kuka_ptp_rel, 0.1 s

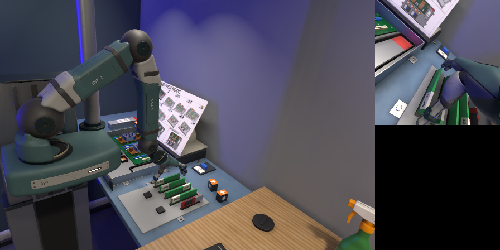R joints -89 49 129 -35 2, 49 447 881, -2 0 -100, 4 100 0, 96, tips 15 -29 114, 21 122 114, 4 123 114. Torso joints 766. Base. Camera 802 -87 1548, -71 58 -40, 60 80 9

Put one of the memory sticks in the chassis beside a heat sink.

; hold
